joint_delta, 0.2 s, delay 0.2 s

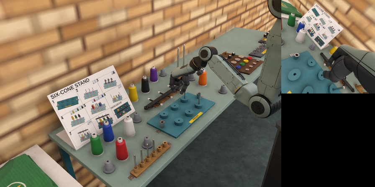R joints -11 -4 121 21 -81 -29, 494 175 981, 6 5 -100, 72 69 8, 9, tips 20 37 148, 21 76 150, 8 53 88, -13 49 79. Torso joints 774. Base. Camera -505 753 1667, 80 -29 -52, -38 -92 -7

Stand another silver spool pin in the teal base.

R344448552431533605499t500500500i500500500m500499501r500500501
